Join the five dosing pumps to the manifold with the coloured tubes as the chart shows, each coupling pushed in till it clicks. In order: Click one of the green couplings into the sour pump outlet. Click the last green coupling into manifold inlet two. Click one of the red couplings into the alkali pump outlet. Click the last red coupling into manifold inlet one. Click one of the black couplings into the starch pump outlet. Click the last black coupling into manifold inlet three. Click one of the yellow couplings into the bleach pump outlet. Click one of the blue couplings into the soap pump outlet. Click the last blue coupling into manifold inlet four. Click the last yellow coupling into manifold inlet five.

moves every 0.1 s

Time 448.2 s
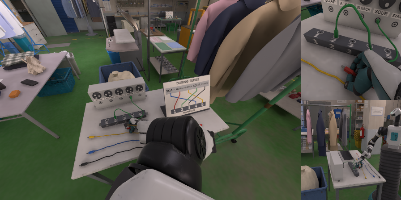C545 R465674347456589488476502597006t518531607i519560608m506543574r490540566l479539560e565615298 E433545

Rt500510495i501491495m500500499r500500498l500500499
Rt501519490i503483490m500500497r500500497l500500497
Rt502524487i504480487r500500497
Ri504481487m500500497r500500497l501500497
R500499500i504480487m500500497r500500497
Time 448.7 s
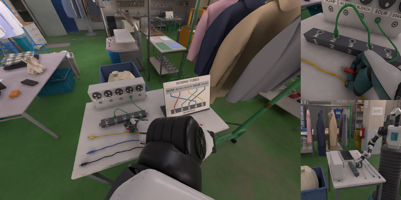C545 R465674347456589488476502597002t518534605i519558607m506543570r490540562l479540556e565615298 E433545

R499494500t503522488m500500497r500500497l501501498
R499488500t503522487m500500497r500500497l500500498
R499482500t503521488i504480487m500500497l500500498
R499477499t502517490i503484490m500500497r500501497l500500498
R498473499t502512493i502487493m500500497l500501498
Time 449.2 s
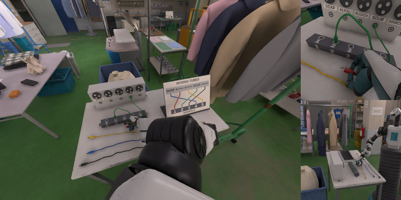C545 R465666346456589488476502597001t517534606i519558608m506544565r490540558l479540553e568610303 E433545

R498478499t502511494i502489494m500500497r500501498l500501498
R498489499m500501498r500501498
Rl500501499
hold
Ri501488493m500501500r499502500
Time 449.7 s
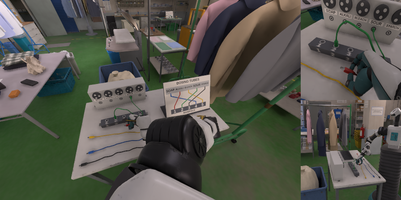C545 R465662346456589488476502597002t517534606i519558608m506545563r490541556l478542551e569605309 E433545

hold
R494502500
R486508499500499500500
R479512498499499500500
R476513498499498499500
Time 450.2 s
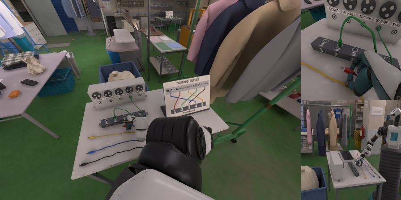C545 R459666346456589486475503597002t517534606i518558608m506545563r490543556l478542551e563614302 E433545

R481514498
R491517499
R498516499
R500512500
R499506499
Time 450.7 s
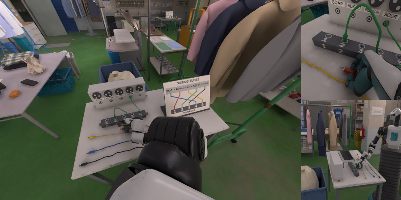C545 R456674346457589486474503597002t517534606i518557608m506545563r490543556l478542551e556623294 E433545

Rt502513494i503487493
Rt502515492i503485491
R500502500t503517491i504483490
Rt503520489i504481488
R499499499500500500500t503521488i504481487
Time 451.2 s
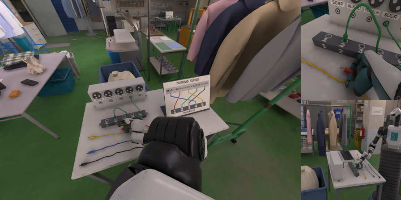C545 R456674346457589486474503597002t517534606i518557608m506545563r490543556l478542551e556623294 E433545

hold
Ri504480486
hold
R499499499
hold
